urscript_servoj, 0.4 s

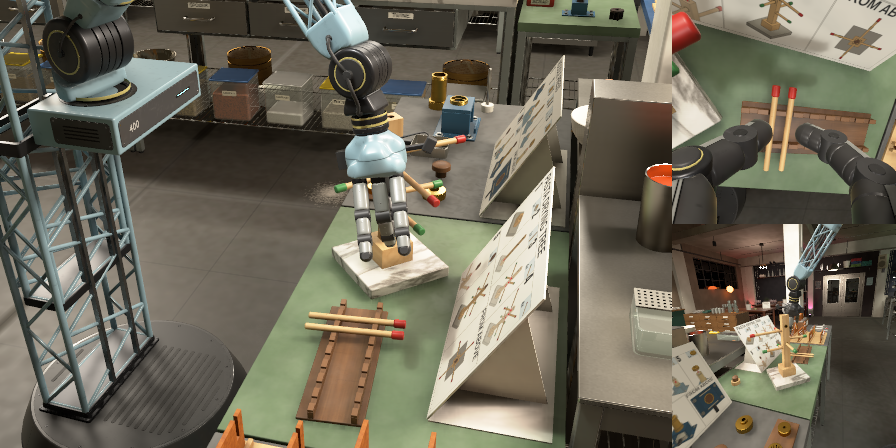R joints 13 35 -1 105 -9 25 69, 751 -199 211, 22 -14 -97, 22 -96 18, 20, tips 0 -23 176, 30 125 157, 0 21 178, -30 122 160. Torso joints 586. Camera 1030 -1270 872, -29 81 -50, 95 32 -2
servoj([0.2335, 0.6193, -0.0222, 1.8334, -0.1486, 0.4445, 1.2092])
rq_move(221)
set_thumb([0.000, -0.023, 0.176])
set_index([0.030, 0.125, 0.157])
set_middle([0.000, 0.021, 0.178])
set_ring([-0.030, 0.122, 0.160])
set_torso([0.586])

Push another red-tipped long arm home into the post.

servoj([0.2197, 0.8546, -0.0887, 1.5627, -0.1457, 0.8620, 1.2332])
set_index([0.030, 0.124, 0.157])
set_middle([0.000, 0.020, 0.177])
set_ring([-0.030, 0.125, 0.157])
